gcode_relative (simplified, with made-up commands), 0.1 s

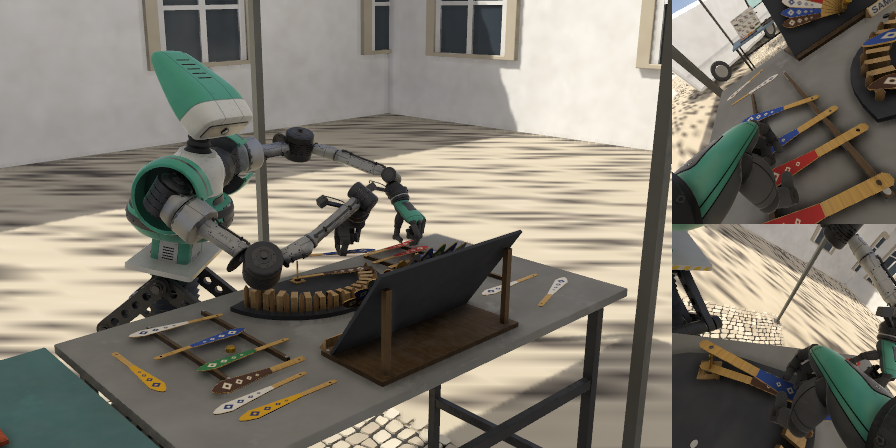R 443 30 82, -14 -3 -99, -34 94 2, 9, tips 18 30 106, 18 63 108, 6 43 69, -10 41 61, -21 40 55. L 606 274 37, -8 -11 -99, -76 65 -1, 17, tips 17 -25 106, 17 -70 107, 6 -43 74, -10 -40 66, -22 -39 59. Base. Camera 778 -1952 757, -16 95 -28, 99 17 -1

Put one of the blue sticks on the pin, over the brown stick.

T1 G91 G1 X1.5 Y-1.3 Z-2.9 A-0.5 B0.3 C0.0 S5.1
T2 G91 G1 X0.0 Y0.0 Z0.0 A0.0 B0.0 C0.0 S17.1
